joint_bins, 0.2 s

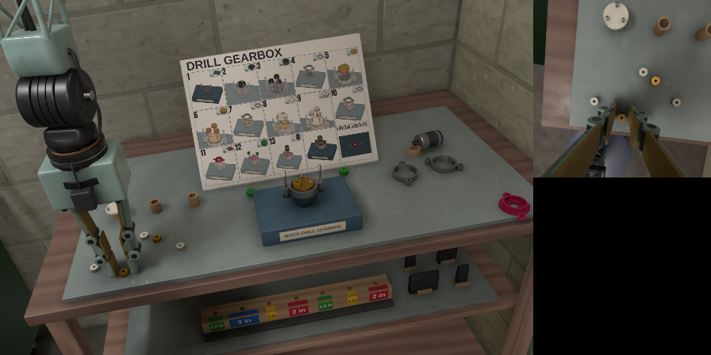R joints 14 46 139 -2 -5 -11, 520 -121 37, 0 0 -100, -2 -100 0, 27. Torso joints 164. Camera -162 -364 637, 82 -6 -56, -15 -98 -11

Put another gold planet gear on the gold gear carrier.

128 128 128 128 128 128 14 128
